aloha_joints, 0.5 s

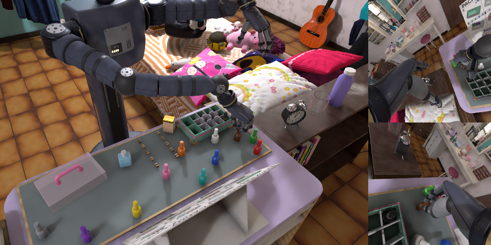R joints 81 -11 -86 43 65 -53 24, 658 171 77, 0 0 -100, 82 58 0, 6, tips 15 34 125, 24 55 127, 6 56 126, -10 40 64, -21 39 57. L joints 90 57 -55 102 72 -97 38, 552 302 339, 0 0 -100, -100 0 0, 96, tips 15 12 123, 21 -106 124, 4 -106 125, -13 -107 122, -28 -104 102. Torso joints 683. Base. Camera 1075 -532 831, -53 51 -68, 67 74 3
[1.575, 0.992, -0.955, 1.785, 1.255, -1.694, 0.666, 1.00, 0.015, 0.012, 0.123, 0.021, -0.106, 0.124, 0.004, -0.106, 0.125, -0.013, -0.107, 0.122, -0.028, -0.104, 0.102, 1.406, -0.195, -1.507, 0.757, 1.138, -0.918, 0.427, 0.07, 0.015, 0.034, 0.125, 0.024, 0.055, 0.127, 0.006, 0.056, 0.126, -0.010, 0.040, 0.064, -0.021, 0.039, 0.057, 0.683, 0.000, 0.000, 0.000]

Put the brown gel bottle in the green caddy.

[1.576, 0.992, -0.954, 1.785, 1.255, -1.695, 0.667, 1.00, 0.015, 0.012, 0.123, 0.021, -0.106, 0.124, 0.004, -0.106, 0.125, -0.013, -0.107, 0.122, -0.028, -0.104, 0.102, 1.477, -0.172, -1.507, 0.826, 1.165, -0.980, 0.484, 0.00, 0.016, 0.042, 0.123, 0.023, 0.053, 0.125, 0.006, 0.052, 0.124, -0.010, 0.041, 0.060, -0.021, 0.040, 0.054, 0.682, 0.000, 0.000, 0.000]
